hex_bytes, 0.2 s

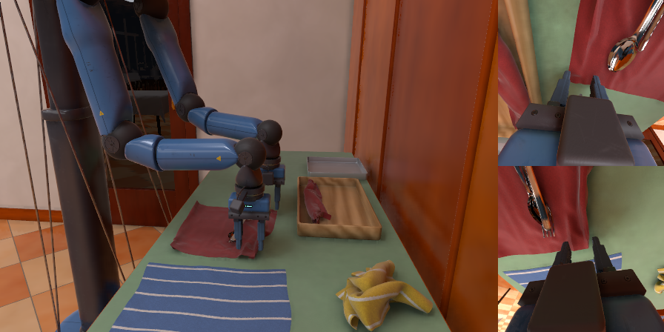R -1 433 785, 0 100 0, 99 0 -13, 42. L 57 435 1028, 0 100 0, -99 0 13, 40. Base. Camera 468, 0 29 96, 100 1 0

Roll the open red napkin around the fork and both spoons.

7F98058918088048019247F97FE88E8008008009A8800800800
